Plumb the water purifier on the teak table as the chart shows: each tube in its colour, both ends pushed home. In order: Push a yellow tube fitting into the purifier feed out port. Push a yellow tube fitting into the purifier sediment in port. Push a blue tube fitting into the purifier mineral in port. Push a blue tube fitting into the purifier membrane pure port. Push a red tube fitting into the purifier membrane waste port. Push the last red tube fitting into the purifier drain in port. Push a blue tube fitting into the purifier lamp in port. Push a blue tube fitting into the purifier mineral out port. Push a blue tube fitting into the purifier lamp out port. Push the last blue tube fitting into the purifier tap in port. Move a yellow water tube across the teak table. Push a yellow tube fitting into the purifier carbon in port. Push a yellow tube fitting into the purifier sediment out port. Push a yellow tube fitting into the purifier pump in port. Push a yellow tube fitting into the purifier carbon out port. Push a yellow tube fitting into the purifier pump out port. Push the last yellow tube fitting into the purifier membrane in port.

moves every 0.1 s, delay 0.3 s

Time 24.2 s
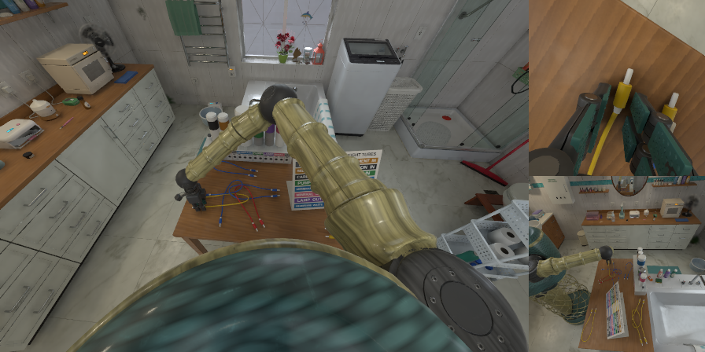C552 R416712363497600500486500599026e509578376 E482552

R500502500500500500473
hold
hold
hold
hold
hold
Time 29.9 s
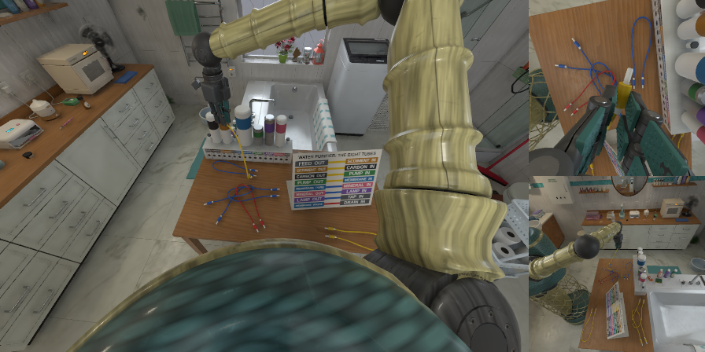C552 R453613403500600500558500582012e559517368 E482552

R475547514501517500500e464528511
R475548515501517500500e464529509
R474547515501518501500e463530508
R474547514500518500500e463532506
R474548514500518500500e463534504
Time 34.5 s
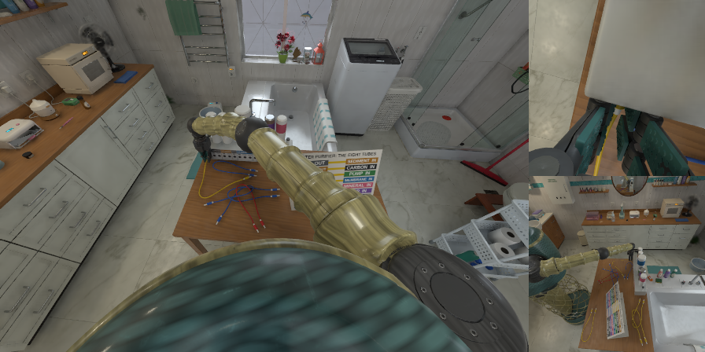C552 R410704441500600498600500492012e487600364 E482552

hold
hold
R500500504
R500500500502500501510
R500499499
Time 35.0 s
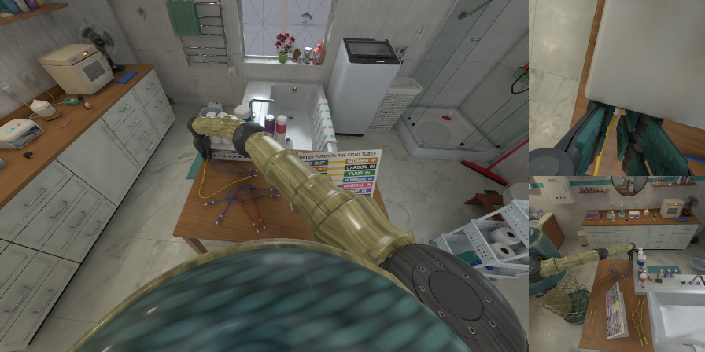C552 R410704442500600497600500492012e487601364 E482552

hold
R498499498
R499498499
R500489498
R501479498
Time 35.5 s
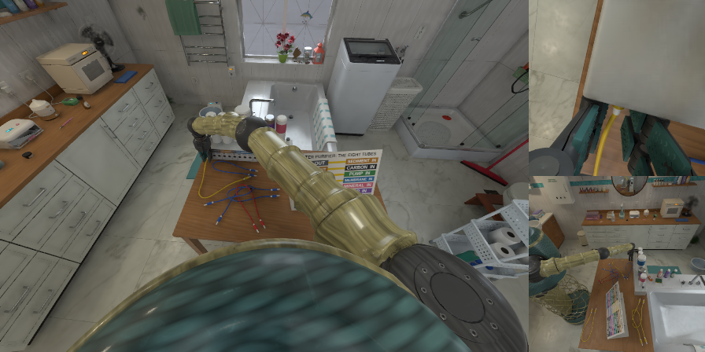C552 R410704441499600499600500492022e489597365 E482552

R506470494500503500500e518466515
R514469489500507500503e530457518
R524479484500512500500
R533492481500516500504
R536500479500519500500
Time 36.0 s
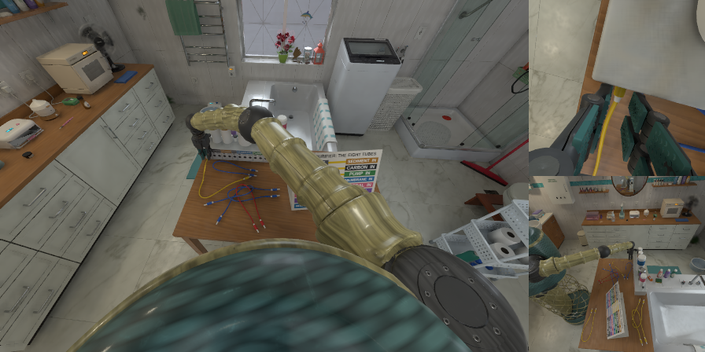C552 R412694439500600499599500489022e498582371 E482552

R537501479500519500500
R538502478500519499500e528471506
R537501479500519499504
R537501480500519500500
R536502480500518500500
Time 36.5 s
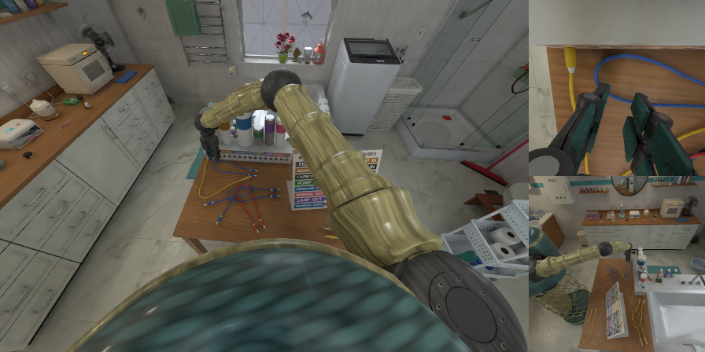C552 R430691428500600501591501458028e515562377 E482552

R536502479500518499500
R536501479500519499504e513477498
R536501480500519499500e513477497
R536503480500518499500e510480497
R534509480500517499500
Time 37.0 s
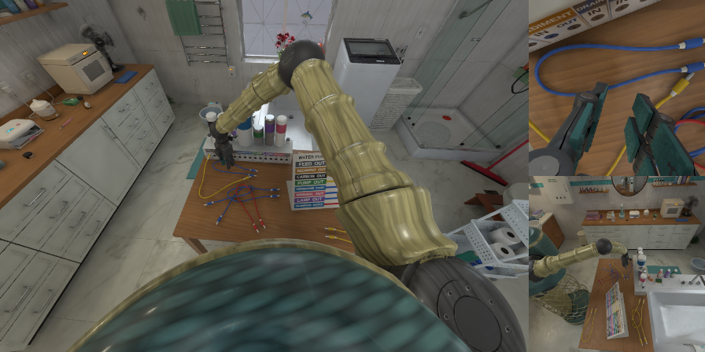C552 R450692417501600502571501429034e524547377 E482552

R530517482499515499500
R518521489499510499500
R508521496500505499503
R502512499
hold
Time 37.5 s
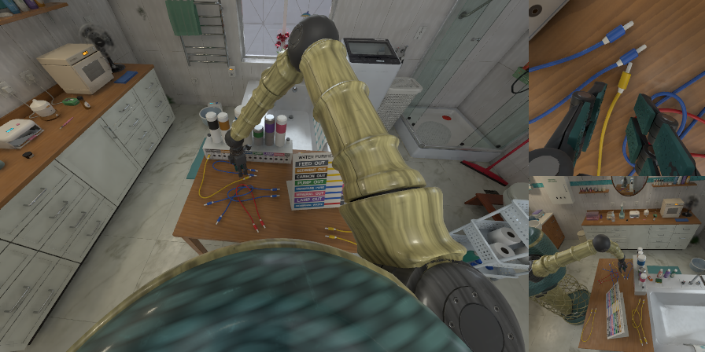C552 R468698408502600502545500411036e526541376 E482552

hold
hold
hold
R499501500
hold
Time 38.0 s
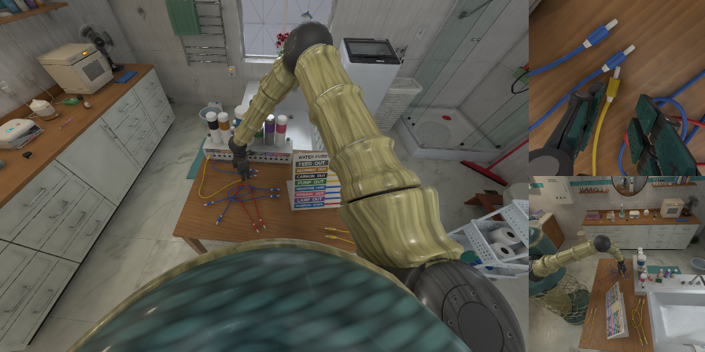C552 R469702407503600502543500410039e524543376 E482552

hold
hold
R495509503500498500487e500512503
R491518505500497500500
R494522504500498500500
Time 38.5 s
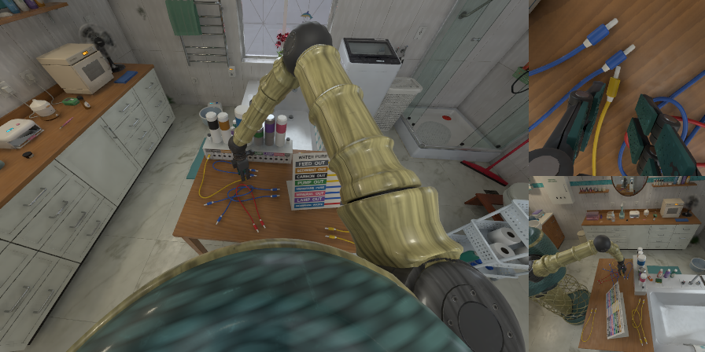C552 R469702407503600502543500410039e524543376 E482552

R498520502500499500500
R500513500
R500506499
R500502499
hold
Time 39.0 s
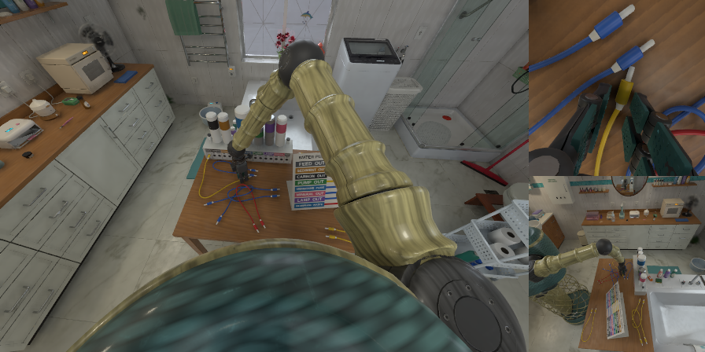C552 R466712409503600501546500411026e521553377 E482552

hold
R500501500500500500490
R500501500500500500490
R500501500500500500479
hold
hold
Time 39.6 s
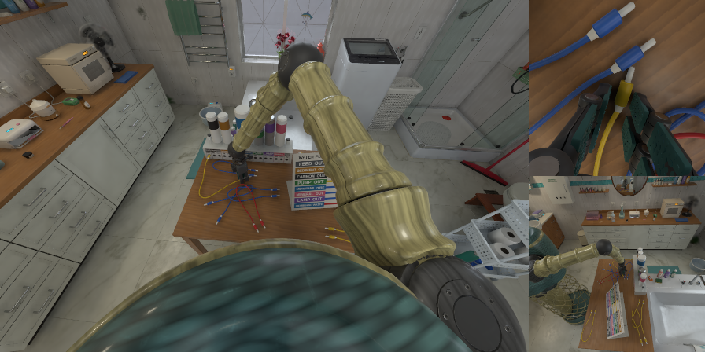C552 R466712409503600501546500411016e521553377 E482552

hold
hold
hold
R499490499e503492499
R497478499e504484498
R491466497e502474495
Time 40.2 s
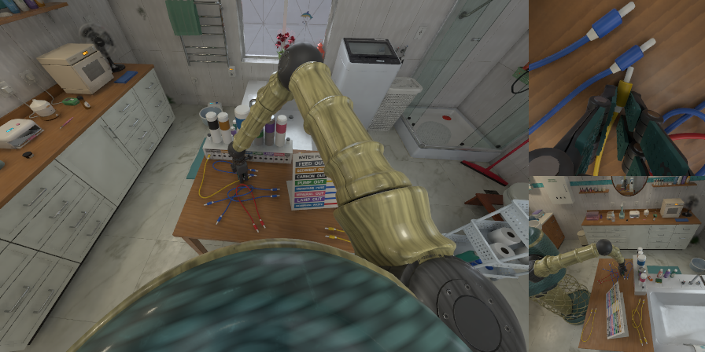C552 R466712409503600501546500411012e521553377 E482552

R483462493500499500500e498472493
R471470492500496499500e491484494
R464483495500492499500
R470493502499487500500
R478496509499484501500
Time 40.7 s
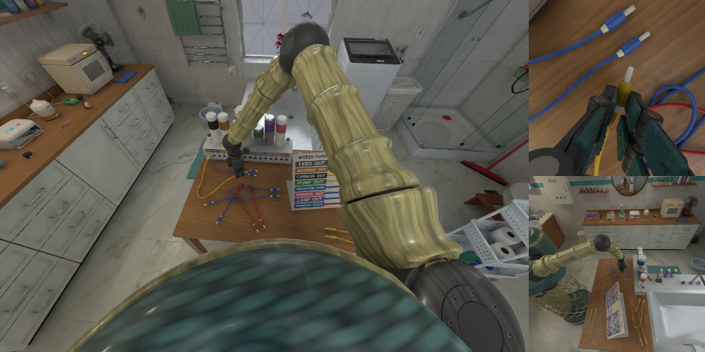C552 R459696406503600502549501413012e520542375 E482552

R484498512500482501500
R486498513500482501500
R486498513500482500500e506516505
R486499514500482500500e505515504
R488499515500482500500e503514503
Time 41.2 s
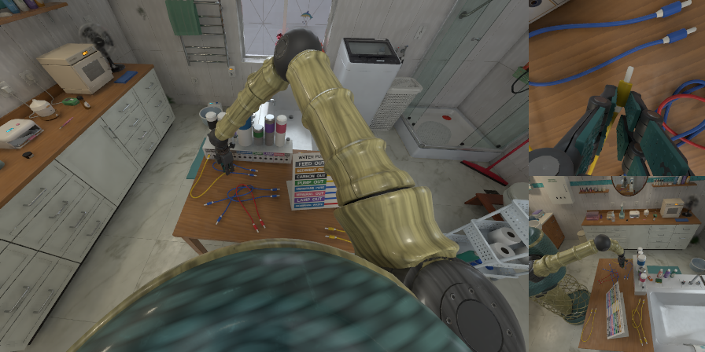C552 R446694410502600502572500431012e518547375 E482552

R489499514500483500500
R489498514500483501500
R489499514500482501500
R489502516500482500500
R489506517500482500500
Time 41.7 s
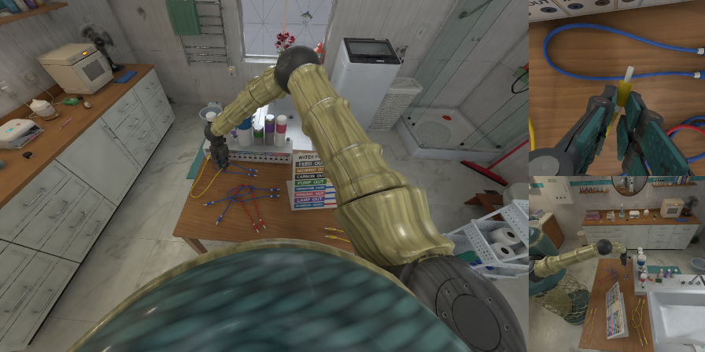C552 R440693418501600502591500459012e520556377 E482552

R489513519500484500500e496530502
R491519521500486500500
R496522517500491500500
R499519512
R500510506
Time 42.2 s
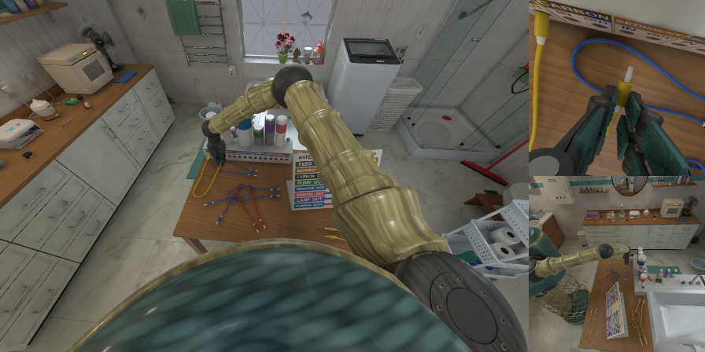C552 R434698428500600501599500490012e517570378 E482552

R500503501
hold
hold
R500499504
R500499508
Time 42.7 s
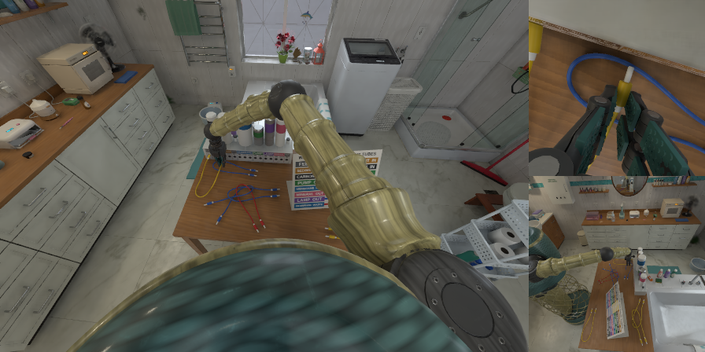C552 R434704431500600502600500492012e515576378 E482552

R500499511
R501500512
R502500515
R502500518
R501500514
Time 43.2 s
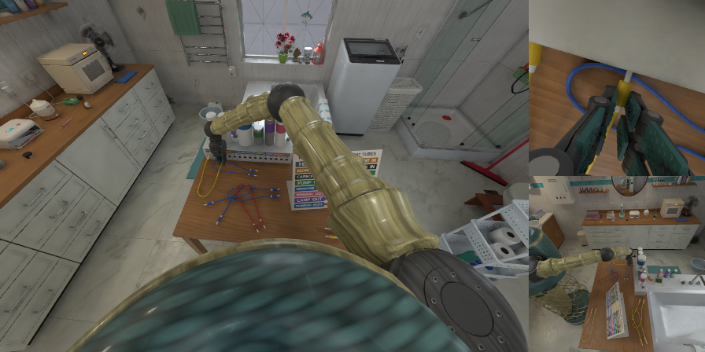C552 R434704436500600501600500492012e514578377 E482552

hold
hold
R500499503
R500499500501500500510
R500499499
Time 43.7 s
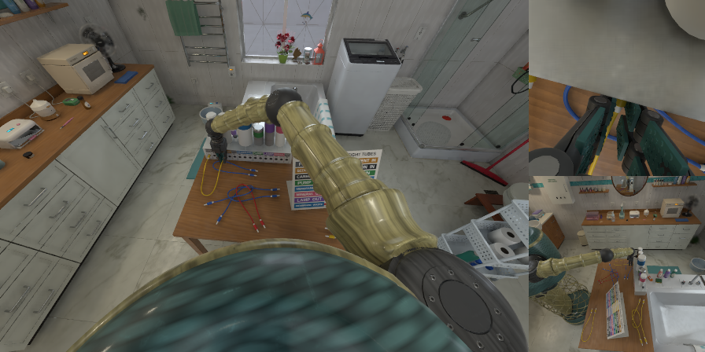C552 R434704439500600500600500492012e513581377 E482552

hold
hold
R499498499e505500500
R499490499
R501480497
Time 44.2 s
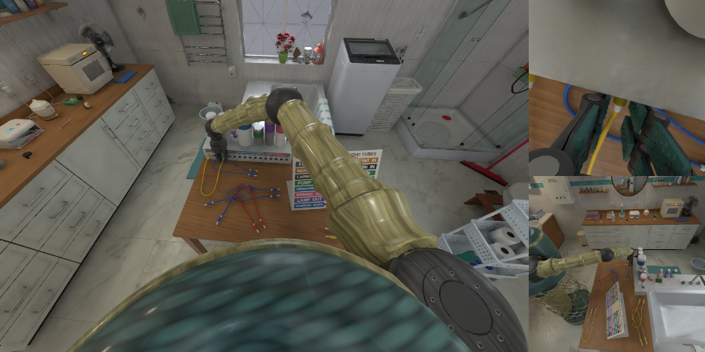C552 R434704439500600501600500492023e513580377 E482552

R507470493
R516469487500501500505
R530480481500508501500
R541495477500517500504e535467503
R540502479500526500500e526475502
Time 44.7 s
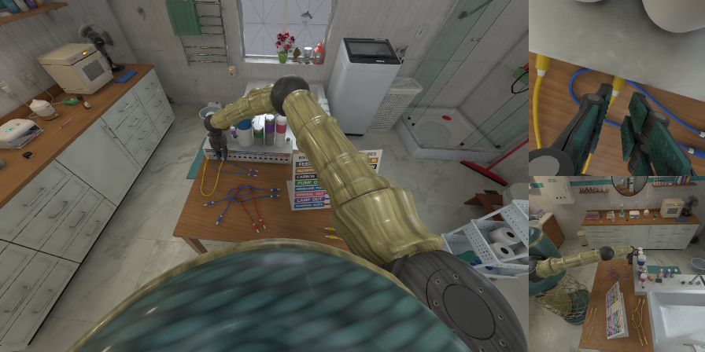C552 R437693436500600502600500491026e520568379 E482552

R530502482500532500500e515478499
R525502485499534500500
R523502487499535500504
R522501489500535499500
R520501489500535499500e497483496
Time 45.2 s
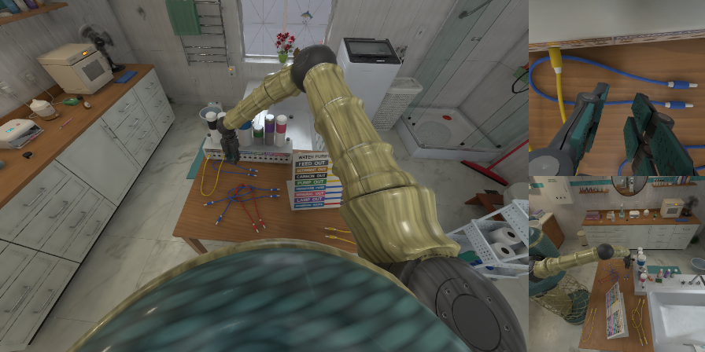C552 R456691425500600502584501446030e532552379 E482552

R518501489500535500500e499486497
R519502489500534500503e497485496
R518503490500533499500e495485495
R517505489500532499500
R515510491500528499500
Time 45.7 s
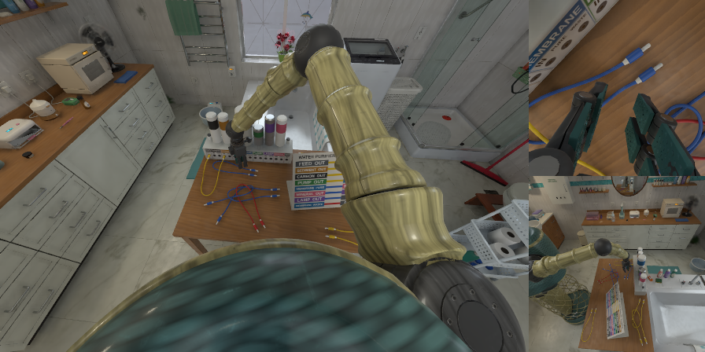C552 R467692419502600501533501405037e530543377 E482552

R513514493500524500500e486499497
R509518495500516500500e481503497
R504518497500508500500e480507498
R501512498e487506499
hold
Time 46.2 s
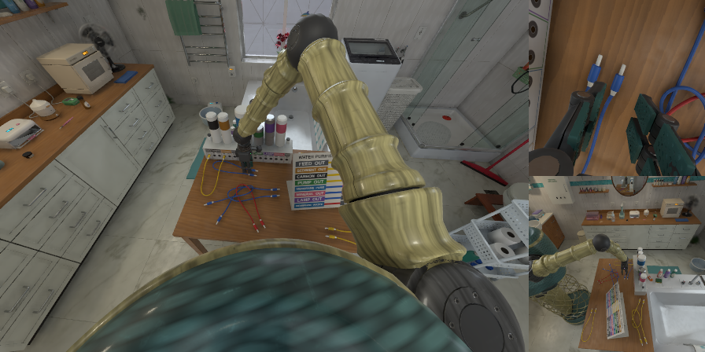C552 R474699415503600500485500401037e523540375 E482552

hold
R500499500
hold
hold
R496509504500500500489
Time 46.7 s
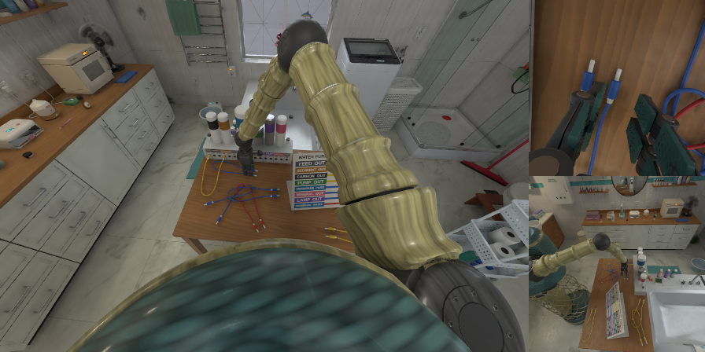C552 R475702415503600500482500402037e520542374 E482552

R494518508
R496523506
R498520503
R500513500
R500505499
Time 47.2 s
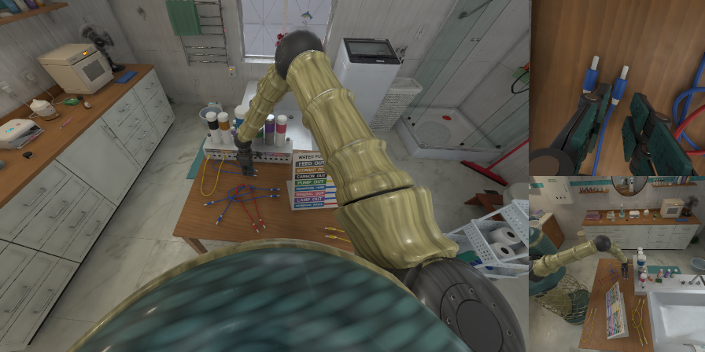C552 R473708417503600499482500402026e518548376 E482552

R500502499
hold
hold
R500501500500500499474
hold
hold
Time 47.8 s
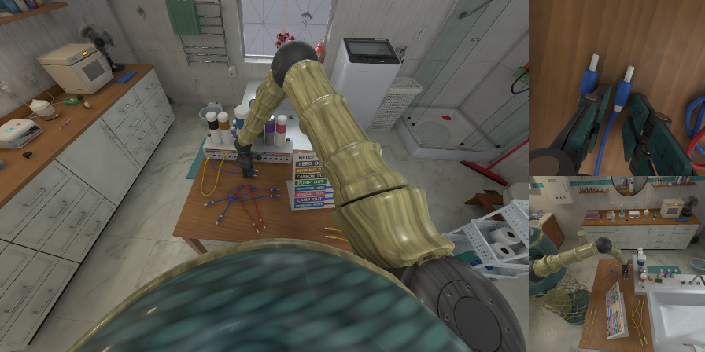C552 R473712417503600500482500402026e517551376 E482552

hold
hold
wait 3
R500489500e508491500
R500476501e510480498
R499460502
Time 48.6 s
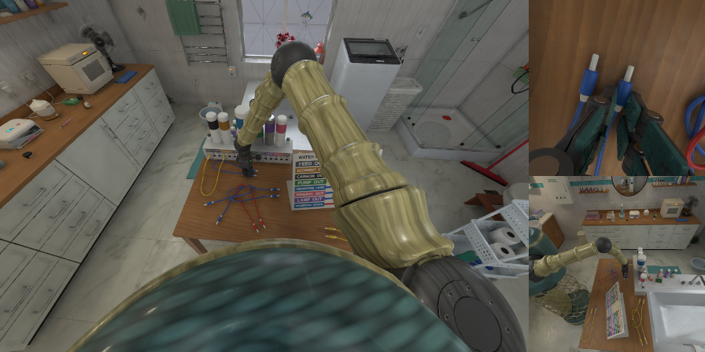C552 R473712417504600499482500402012e517552376 E482552

R496449503
R495441504499498500500e515459491
R496438505499497500500e520459490
R497438505499497500500e519459488
R497438504500496500500e519461487
